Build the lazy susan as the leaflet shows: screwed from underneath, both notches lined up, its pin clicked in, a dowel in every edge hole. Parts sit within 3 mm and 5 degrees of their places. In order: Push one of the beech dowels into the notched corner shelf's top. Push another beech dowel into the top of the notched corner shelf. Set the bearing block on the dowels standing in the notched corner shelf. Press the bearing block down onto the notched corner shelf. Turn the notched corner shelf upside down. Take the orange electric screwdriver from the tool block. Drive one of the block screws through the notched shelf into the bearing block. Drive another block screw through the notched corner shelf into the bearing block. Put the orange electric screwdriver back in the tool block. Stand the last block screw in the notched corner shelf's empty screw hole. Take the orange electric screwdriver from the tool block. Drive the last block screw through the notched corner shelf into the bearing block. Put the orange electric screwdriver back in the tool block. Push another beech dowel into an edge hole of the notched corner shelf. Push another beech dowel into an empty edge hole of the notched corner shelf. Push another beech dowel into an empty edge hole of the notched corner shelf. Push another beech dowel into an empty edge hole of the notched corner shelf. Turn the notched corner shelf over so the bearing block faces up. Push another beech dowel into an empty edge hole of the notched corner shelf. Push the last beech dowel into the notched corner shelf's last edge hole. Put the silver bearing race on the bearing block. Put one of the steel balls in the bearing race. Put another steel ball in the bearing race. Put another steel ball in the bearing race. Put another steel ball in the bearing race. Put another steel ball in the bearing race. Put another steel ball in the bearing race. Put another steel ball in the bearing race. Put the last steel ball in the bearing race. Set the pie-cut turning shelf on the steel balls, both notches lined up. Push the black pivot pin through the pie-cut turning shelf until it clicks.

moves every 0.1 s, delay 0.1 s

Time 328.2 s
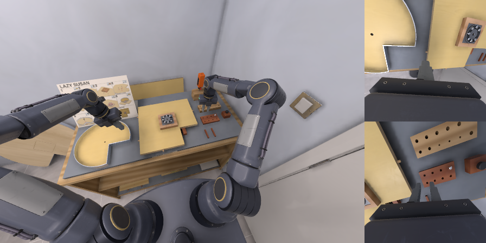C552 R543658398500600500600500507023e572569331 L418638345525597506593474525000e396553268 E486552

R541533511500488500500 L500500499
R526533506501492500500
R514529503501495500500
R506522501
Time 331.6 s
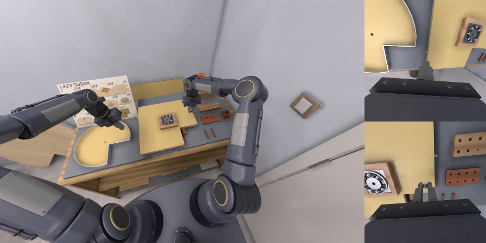C552 R511656392501600500597500526012e559568334 L418638345525597506593474525000e396553268 E486552

R440502486
R447506487
R458511489
R474514493
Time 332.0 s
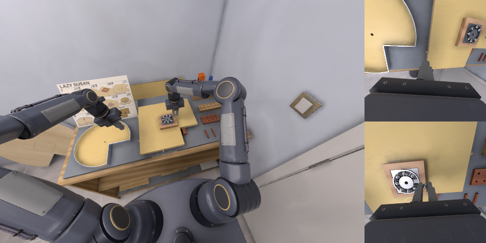C552 R486658386501600500597499526012e543571337 L419638345525597506593474525000e396553268 E486552

R488514496
R497510498
R501505499
hold
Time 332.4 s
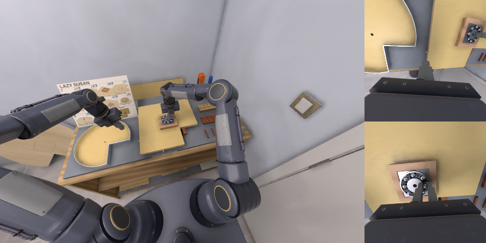C552 R481663384500600500597500526012e538574339 L419638345525597506593474525000e396553268 E486552

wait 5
R502499500
hold
R501500499
hold
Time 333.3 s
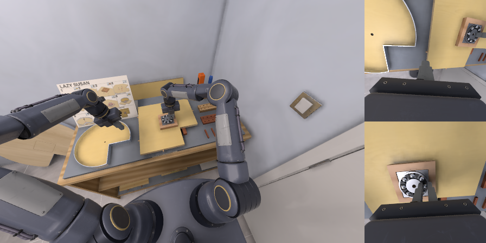C552 R482663385500600500597500526012e538574339 L419638345525597506593474525000e396553268 E486552

R500499499500500500511
R501499499
hold
hold
R501498499500500500513 L500500499500501501530
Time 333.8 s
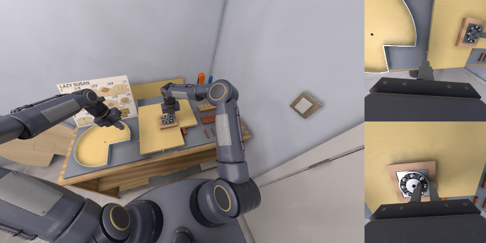C552 R482663385500600500597500526023e538574339 L419638345525597506593474525000e396553268 E486552

R507492500 L492505497501506503500
R516485502500499500500 L482511495502512505500
R534484505500497500500 L471517493503519507500
R550488508500495500500e536492495 L463522492503525509500
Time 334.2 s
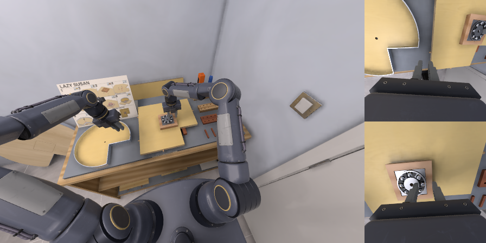C552 R485660385500600500596500526036e540572338 L415640344522597505596477516022e395554268 E486552

R561493511500494500500e541495495 L457526490502530511500
R564497512500494500500e539497493 L455528490501531512500
R564499512500494500500e536499492 L460531491501528510500
R563499512500494500500e534501492 L469532493500523508500
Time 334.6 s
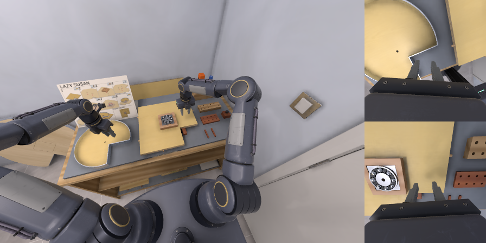C552 R509657390500600500594500534036e557569335 L397652340509600502596492475030e390559269 E486552

R564499512500494500500 L480528495500516506500
R565500512500494500500 L490522497500509504500
R564499511500494500500 L496512498500504502500
R563499511500493500500
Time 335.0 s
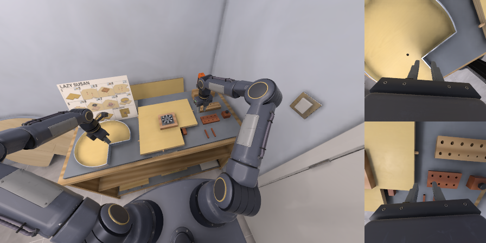C552 R536657396500600500590500543036e571570331 L387664338501600500587500451030e386565271 E486552

R564499512500493499500
R563500512500494499500e522515498 L501499499
R560504511500494500500
R556509510500495500500
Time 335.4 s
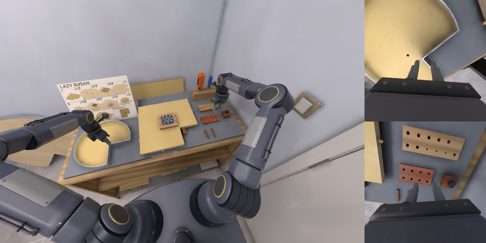C552 R563657401500600500586500551036e581574329 L386665338500600500587500450030e386565271 E486552

R542511507501496500500
R529510505501497499500
R516506502
R505502500
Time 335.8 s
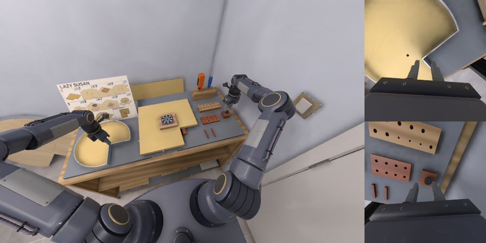C552 R583662405500600500582500557036e587581330 L386665338500600500587500450030e385565271 E486552

R500500499500500500500
hold
hold
hold
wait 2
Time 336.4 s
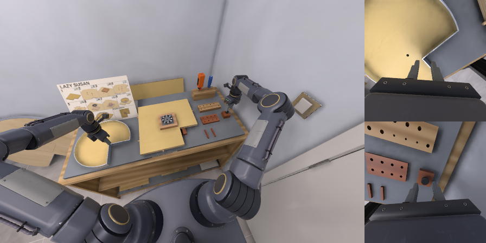C552 R584662405500600500582500557036e587582330 L386665338500600500587500450030e386565271 E486552

hold
hold
R499499499
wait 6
L499509499
L497518499
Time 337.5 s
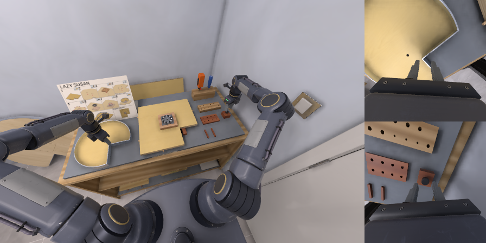C552 R584662405500600500582500557036e587582330 L386665338500600500587500450030e385565271 E486552

L497521499
L498519500
L499517500
L500514499
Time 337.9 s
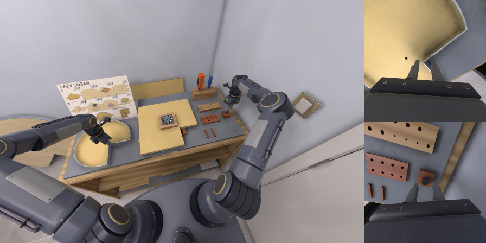C552 R584662406500600500582500557036e587582330 L386674338500600500587500450030e384569274 E486552

L500508499
hold
L500499499
hold
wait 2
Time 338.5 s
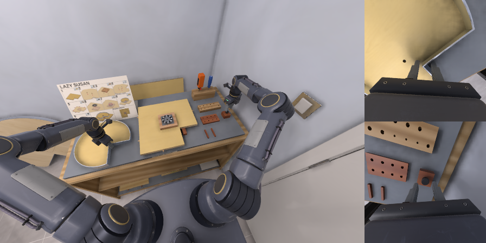C552 R584662405500600500582500557036e587582330 L385678338500600500587500450030e383571276 E486552

L500499499500500500470
hold
hold
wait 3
L501494499
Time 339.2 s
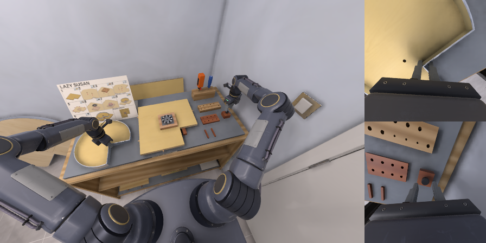C552 R584662405500600500582500557036e587582330 L385678338500600500587500451016e383571276 E486552

L501484499e500496494
L503472500
L505460500
L511455500
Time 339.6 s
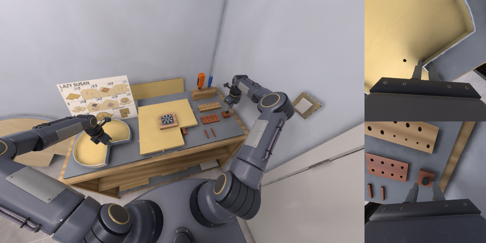C552 R584662405500600500582500557036e587582330 L386672338501600499587499450015e384569273 E486552

L516455501
L526464504
L538478509
L549489512
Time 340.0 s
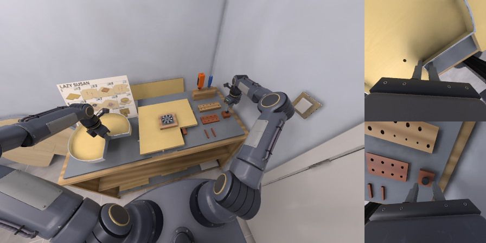C552 R584662405500600500582500557036e587582330 L393655339501600499587499451015e389560270 E486552

L552495513e512501521
L554498514
R500499498 L553499514
L553498513
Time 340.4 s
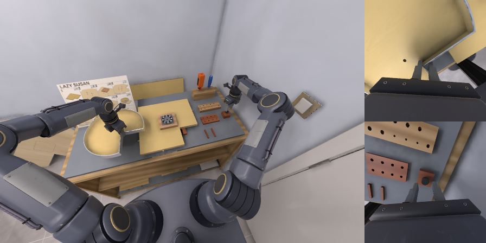C552 R584662405500600500582500557036e587582330 L415653345500600499587499451015e395559278 E486552

L553497513
L554498513
L553498513
L553498514e526509528
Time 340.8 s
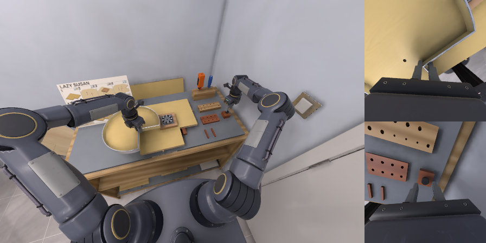C552 R584662405500600500582500557036e587581330 L439653351500600499587499451015e404560289 E486552

L552497514
L549498514
L546499516
L540501519
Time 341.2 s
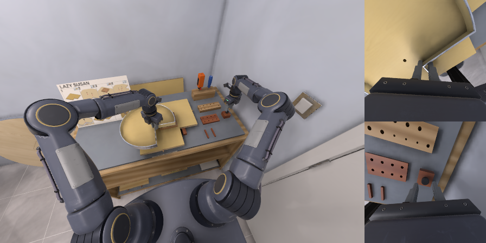C552 R584662405500600500582500557036e587581330 L462653358500600499587499450015e416564301 E486552

L534501521
L528502521
L525502521
L523502520
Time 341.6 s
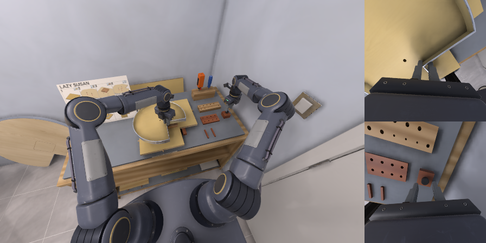C552 R584662405500600500582500557036e587581329 L477654367501600499587499450015e429571310 E486552

L519502518
L513501513
L506499506
hold
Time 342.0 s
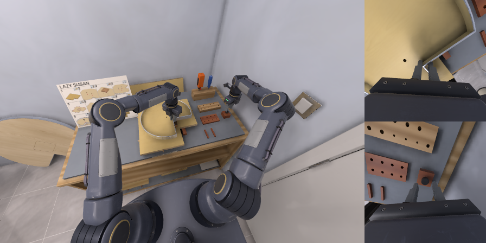C552 R583662405500600500582500557036e586581329 L486656375501600499587499450015e438577315 E486552

hold
L498497499501500502500
L499497499e500504502
Le499505502
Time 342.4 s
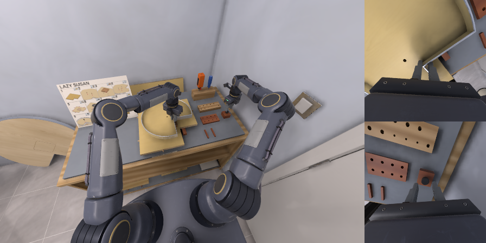C552 R584662405500600500582500557036e587581329 L486656375500600499587499450015e439577315 E486552

hold
hold
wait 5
L498497499
hold
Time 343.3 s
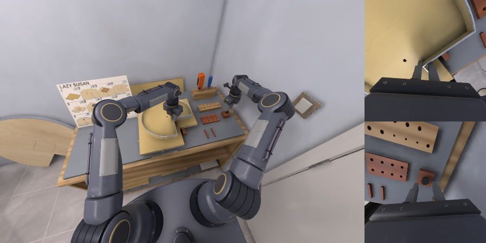C552 R584662405500600500582500557036e586581329 L486656375500600499587500450015e438578316 E486552

hold
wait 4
L498501499502499502500
L497505499502497502500
L498505499
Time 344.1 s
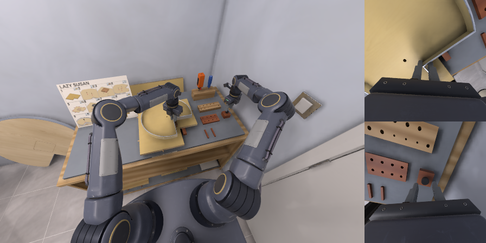C552 R584662405500600500582500557036e586581329 L486657375499600500587501451015e438578316 E486552

L499504499
hold
hold
hold
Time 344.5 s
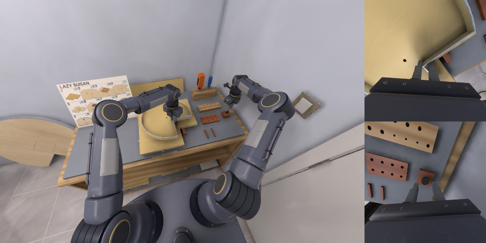C552 R584662405500600500582500557036e586581330 L485659376499600501588502453015e438579316 E486552

L499498499501500501500
hold
hold
hold
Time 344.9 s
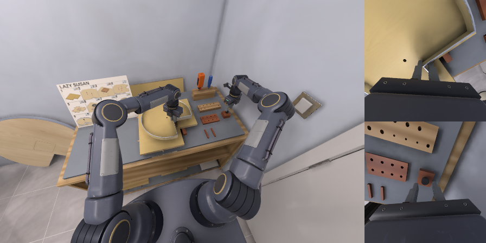C552 R584662405500600500582500557036e586581330 L486659375499600501588502453015e438579316 E486552

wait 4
L499497499501500501513
L499499499500500500500
hold
hold
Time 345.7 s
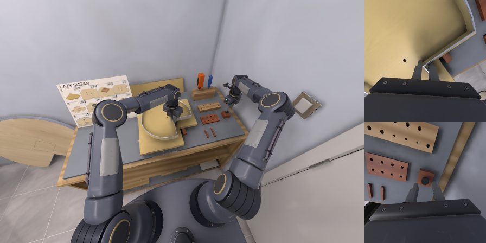C552 R584662405500600500582500557036e586581330 L485659376499600500588501453015e438579316 E486552

hold
hold
hold
hold
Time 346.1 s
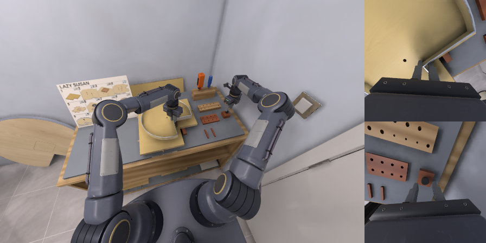C552 R584662405500600500582500557036e586581330 L485659376499600501588501453015e438579316 E486552

hold
hold
hold
R499505499 L500494498
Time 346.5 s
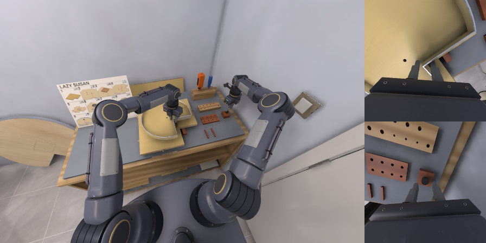C552 R584662405500600500582500557036e586581330 L485659376499600501588502453028e438579316 E486552

R499514499 L499486498499500499500
R499519499 L499481498
R500518500 L499480499
R499511499 L500485499
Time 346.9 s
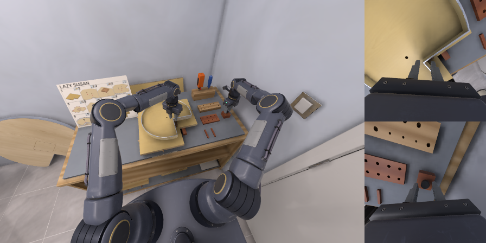C552 R583669405500600500582500557036e587584331 L485653375499600500588500453028e438577315 E486552

R499504499
hold
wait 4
R499498498
hold
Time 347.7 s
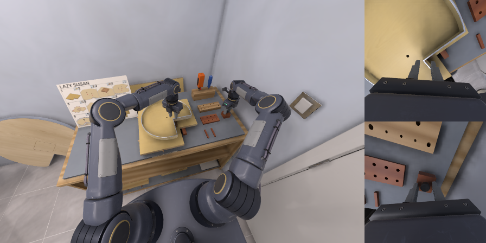C552 R583671405500600500582500557036e587585331 L485650376499600500588500453028e439576314 E486552

hold
R500498499500500500464
hold
R499499499
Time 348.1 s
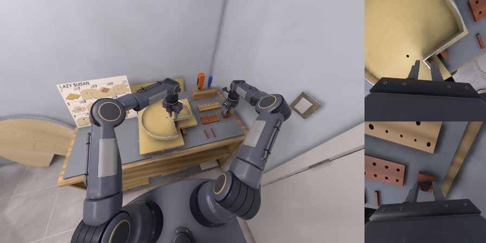C552 R584671405500600500582500557036e587585331 L485650376499600500588500453028e439576314 E486552

hold
hold
hold
L499499498500500500532
R499493499 L492497494500498500500
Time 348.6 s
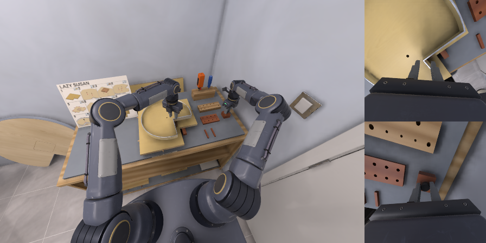C552 R583671405500600500582500557022e587585331 L485650376499600500588500453028e439576315 E486552

R499483499 L481494488501495500500
R499474498 L468490481501491500500
R499472498 L457487474500488500500
R494470498 L451485470500486500500e460476472
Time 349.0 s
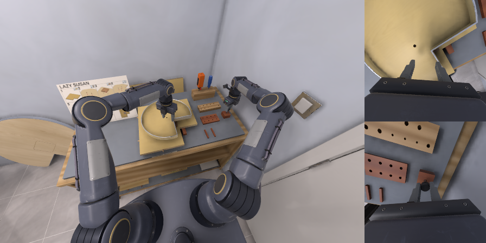C552 R583663405500600500582500557022e586582330 L476648370499600501592501461060e432570310 E486552

R487465496 L448484468500485500500
R476458494 L447484467499485499500
R467453492 L447484467499485499500
R456459490e486478493 L446484467500485500500
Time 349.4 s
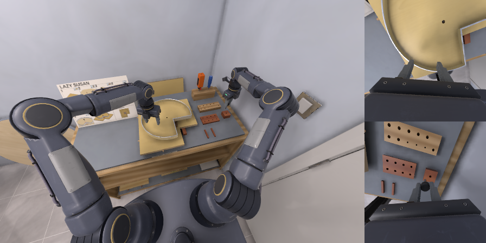C552 R576648404500600500582500557022e584574328 L454641356500600500598500483060e415559296 E486552

R446474488e485483496 L447484468500485500500
R440488487e483488500 L447484468499485500500
R438496486 L448484468499485500500
R437499486 L449485469500486500500
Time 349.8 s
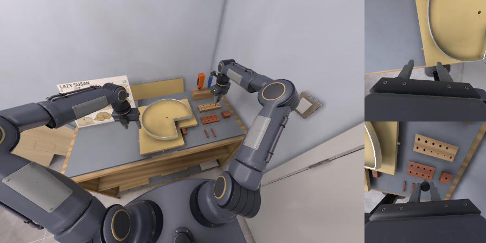C552 R553638399501600500582500557022e577566326 L432635343500600500600500505060e406549276 E486552

R436499486 L451485470500486500500
R438499486 L461488476499489500500
R437500486 L471491481499492500500
R439500487e473503511 L483495489500495500500
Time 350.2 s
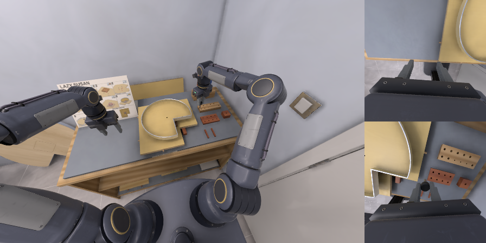C552 R526638394501600500582500557022e567563328 L413629332500600500597500523060e405544259 E486552

R439500487e472505511 L493497495
R438499487e467506511
R438499487
R441502487
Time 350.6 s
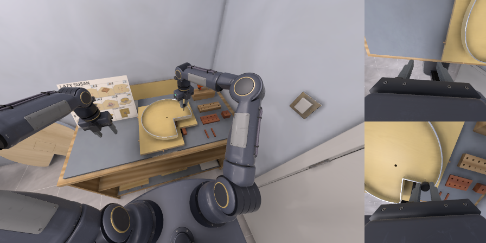C552 R499638388500600500582500557022e554564332 L410628330501600500596499527060e405542256 E486552

R444506487
R454509489501499501500
R467510492
R481507496
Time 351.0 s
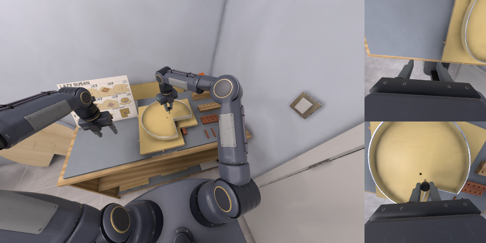C552 R477641383500600500582500558022e539567335 L410628330500600500596499526060e405542256 E486552

R494502498500500500500
hold
hold
R501499499
hold
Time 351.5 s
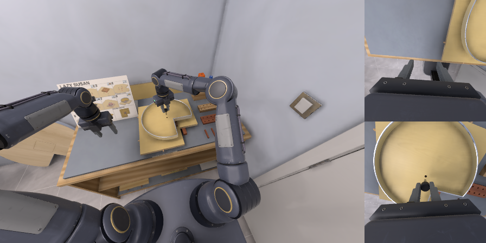C552 R474643383500600500582500558022e535569335 L410628330500600500596499526060e405542256 E486552

hold
R502500500 L502500500
L503500500
hold
L501499499
hold
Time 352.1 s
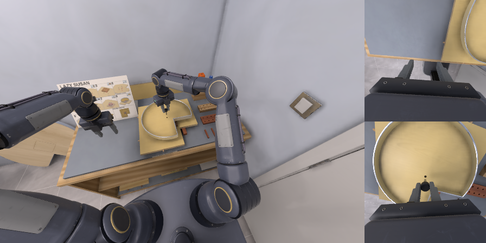C552 R474643383500600500582500558022e535569336 L410628330500600500596499526060e405543256 E486552

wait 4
R501508499
R502516500499500500500
R502518500
R501514500e499510506
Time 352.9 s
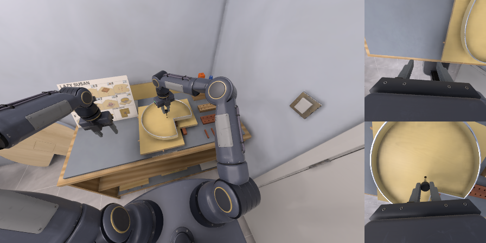C552 R474646383500600500582500558022e535570337 L410628330500600500596499526060e405543256 E486552

R501512499e500509506
R501509499
R501509498500500500500
R501510498
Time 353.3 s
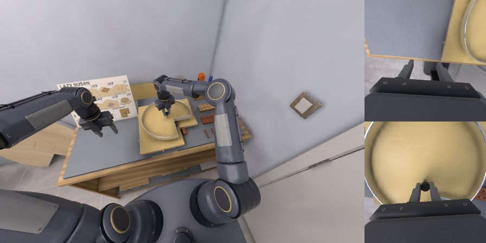C552 R474652383500600499582500558022e535573338 L410628330500600500596499526060e405542256 E486552

R501510499
R501510499
R501509499
hold
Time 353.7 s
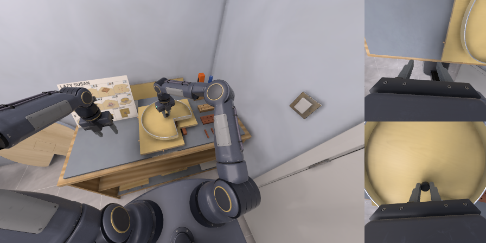C552 R474656383500600499582500558022e535575339 L410628330500600500596499526060e405543256 E486552

hold
R501499499
hold
hold
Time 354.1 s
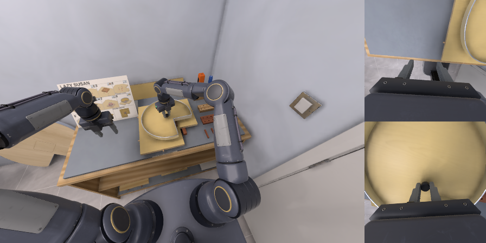C552 R474656383501600499582500558022e535575339 L410628330500600500596499526060e405543256 E486552

hold
R501499499500500500512
hold
hold
hold
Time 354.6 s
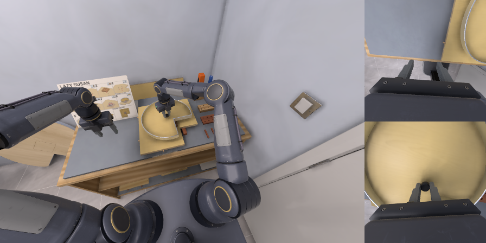C552 R474656383501600499582500558022e535574339 L410628330501600500596499526060e405543256 E486552

hold
hold
hold
R501495499
R501490499501500501500
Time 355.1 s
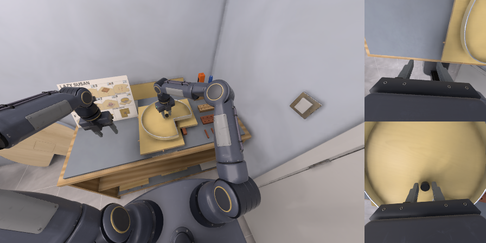C552 R474656383501600499582500558034e535574339 L410628330500600500596499526060e405542256 E486552

R501487499
R501489499
R500493499
hold
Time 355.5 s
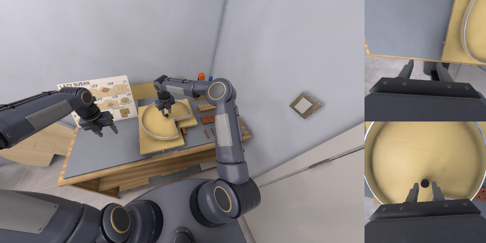C552 R474651383500600500582500558034e536572338 L410628330500600500596499526060e405542256 E486552

R501499499
R501499499500500500466
hold
hold
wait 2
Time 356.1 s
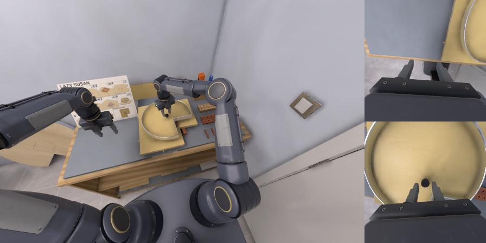C552 R474651383500600500582500558026e535572338 L410628330500600500596499526060e405543256 E486552

hold
hold
hold
R501501499
R501504499
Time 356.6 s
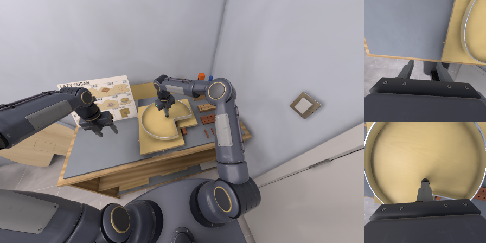C552 R474651383500600500582500558000e535572338 L410628330500600500596499526060e405543256 E486552

R501507500
R501509500
R501511499
R501515499
